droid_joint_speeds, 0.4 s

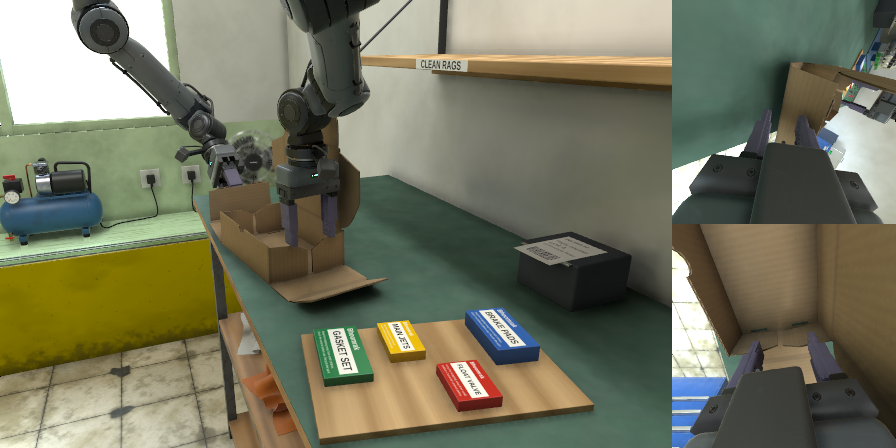R joints 13 30 -64 90 -49 -58 21, 258 -122 76, 1 0 -100, 100 -1 1, 63. L joints -1 21 -2 50 -77 -14 47, 264 204 59, -3 -77 -64, -3 -64 77, 36. Torso joints 704. Base. Camera -169 -836 378, 53 79 -32, 83 -56 -1

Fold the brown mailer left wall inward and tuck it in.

[0.00, 0.00, 0.00, 0.00, 0.01, 0.00, -0.01, 0.34, -0.04, -0.01, -0.24, 0.17, 0.07, 0.24, 0.18, 0.39, 0.002, 0.000, 0.000, 0.000]
